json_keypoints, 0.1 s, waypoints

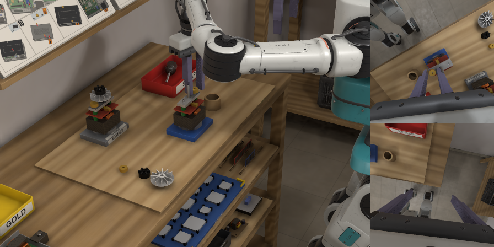R 355 -153 205, 0 0 -100, 0 -100 0, 128. L 484 202 127, 0 0 -100, 38 92 0, 30. Base. Camera -199 1517 955, 40 -74 -54, -89 -46 -3
{"right": {"points": [355.0, -153.4, 324.8, 355.1, -79.4, 204.8, 354.9, -227.4, 204.8]}, "left": {"points": [484.0, 202.7, 246.7, 493.7, 225.6, 126.6, 474.3, 179.0, 126.8]}, "base": [0.0, 0.0, 0.000]}

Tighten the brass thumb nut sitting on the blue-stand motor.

{"right": {"points": [355.2, -153.4, 325.1, 355.3, -79.4, 205.1, 355.1, -227.4, 205.1]}, "left": {"points": [484.1, 203.0, 245.7, 480.1, 225.1, 125.7, 488.6, 180.3, 125.8]}, "base": [0.1, 0.0, 0.000]}
